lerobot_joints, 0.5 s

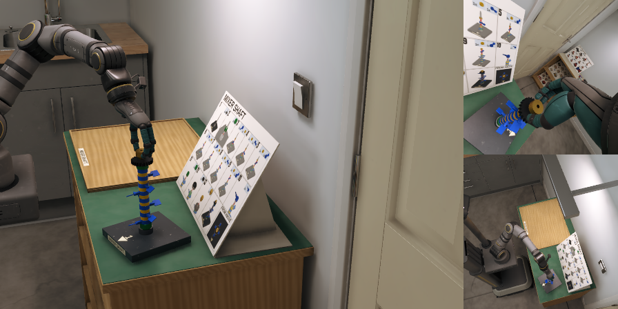R joints -34 45 -96 101 42 50 5, 411 -302 232, 0 1 -100, 31 -95 -1, 32, tips 13 17 104, 20 62 105, 5 62 105. Torso joints 505. Base. Camera 176 -1611 760, 30 87 -38, 95 -32 0
{"j1.pos": -33.9, "j2.pos": 44.8, "j3.pos": -96.4, "j4.pos": 101.0, "j5.pos": 41.8, "j6.pos": 50.3, "j7.pos": 4.7, "grip.pos": 40, "thumb_x.pos": 13.2, "thumb_y.pos": 17.3, "thumb_z.pos": 104.1, "index_x.pos": 20.4, "index_y.pos": 61.8, "index_z.pos": 105.2, "middle_x.pos": 5.2, "middle_y.pos": 62.0, "middle_z.pos": 105.2, "t1.pos": 504.9, "forward.pos": 0.0, "left.pos": 0.0, "turn_left.pos": 0.0}

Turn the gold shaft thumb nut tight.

{"j1.pos": 0.6, "j2.pos": 20.6, "j3.pos": -61.5, "j4.pos": 95.0, "j5.pos": 55.0, "j6.pos": 61.2, "j7.pos": -75.0, "grip.pos": 40, "thumb_x.pos": 13.0, "thumb_y.pos": 17.1, "thumb_z.pos": 104.0, "index_x.pos": 20.4, "index_y.pos": 62.2, "index_z.pos": 104.7, "middle_x.pos": 5.0, "middle_y.pos": 61.5, "middle_z.pos": 105.0, "t1.pos": 504.6, "forward.pos": 0.0, "left.pos": 0.1, "turn_left.pos": 0.0}
